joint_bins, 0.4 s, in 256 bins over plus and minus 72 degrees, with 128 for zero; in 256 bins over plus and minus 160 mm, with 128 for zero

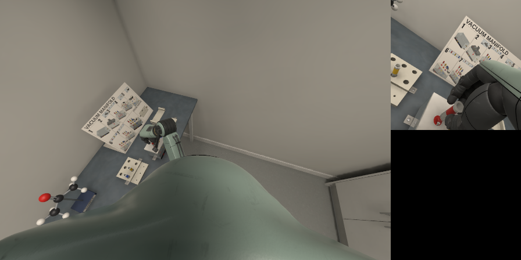R joints -27 2 125 27 -95 -34, 417 294 1046, 2 6 -100, 32 95 6, 18, tips 19 37 148, 31 73 150, 8 75 149, -13 51 69. Torso joints 784. Base. Camera 98 6 1749, 52 5 -86, 9 -100 0

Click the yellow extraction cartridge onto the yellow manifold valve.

125 131 134 127 121 134 89 128 125 128 128 130 128 128 133 128 128 127 133 128 128 128 128
